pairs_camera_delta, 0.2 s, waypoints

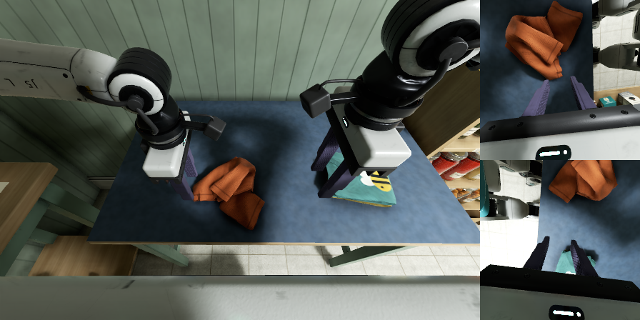R 164 38 370, 0 58 81, 0 -81 58, 50. L -119 56 437, 0 58 81, 0 81 -58, 50. Base. Head 0 54. Camera 481, 0 -58 -81

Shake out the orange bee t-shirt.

R: position x=+0 y=+0 z=+0 | L: position x=+0 y=+3 z=+5
